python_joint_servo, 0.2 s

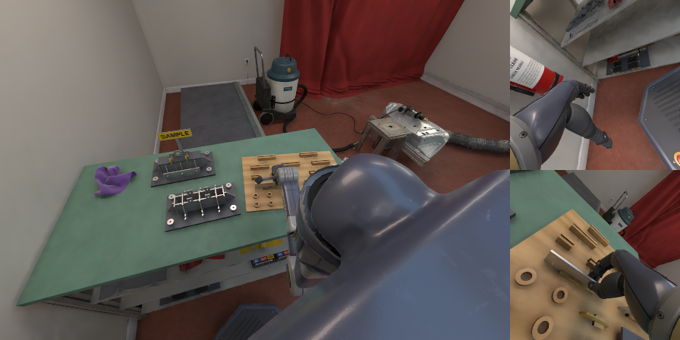R joints 68 8 -26 87 1 -52 -5, 403 -517 910, 1 -13 -99, 78 -61 9, 0, tips 15 41 124, 24 54 125, 8 54 125, -10 40 58, -21 40 52. L joints -26 -31 8 37 17 30 4, 91 271 616, 0 0 -100, -100 0 0, 96, tips 15 12 123, 21 -106 124, 4 -106 125, -13 -107 122, -28 -104 102. Torso joints 745. Base. Head -45 48. Camera 87 -56 1605, 48 -47 -74, -70 -71 0
right.servo_j([1.191, 0.134, -0.461, 1.524, 0.015, -0.906, -0.080])
right.gripper.move(0.000)
right.move_thumb(0.015, 0.041, 0.124)
right.move_index(0.024, 0.054, 0.125)
right.move_middle(0.008, 0.054, 0.125)
right.move_ring(-0.010, 0.040, 0.058)
right.move_little(-0.021, 0.040, 0.052)
left.servo_j([-0.457, -0.545, 0.134, 0.639, 0.291, 0.532, 0.066])
left.gripper.move(0.096)
left.move_thumb(0.015, 0.012, 0.123)
left.move_index(0.021, -0.106, 0.124)
left.move_middle(0.004, -0.106, 0.125)
left.move_ring(-0.013, -0.107, 0.122)
left.move_little(-0.028, -0.104, 0.102)
torso.move(0.745)
base.move(0.000, 0.000, 0.000)
head.move(-0.781, 0.836)

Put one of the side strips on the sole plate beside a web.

right.servo_j([1.192, 0.137, -0.460, 1.526, 0.018, -0.910, -0.083])
right.move_thumb(0.018, 0.064, 0.114)
right.move_index(0.021, 0.043, 0.121)
right.move_middle(0.006, 0.042, 0.119)
right.move_ring(-0.011, 0.042, 0.057)
right.move_little(-0.021, 0.041, 0.051)
